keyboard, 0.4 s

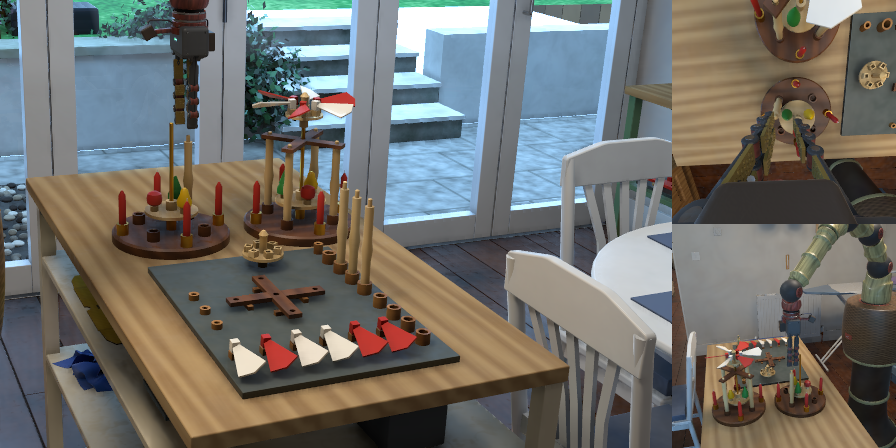R -259 524 2060, 0 100 0, 41 0 -91, 28. Base. Camera 1561, 2 33 94, 100 -5 0

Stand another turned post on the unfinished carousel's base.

> d68 r29 s79 e8
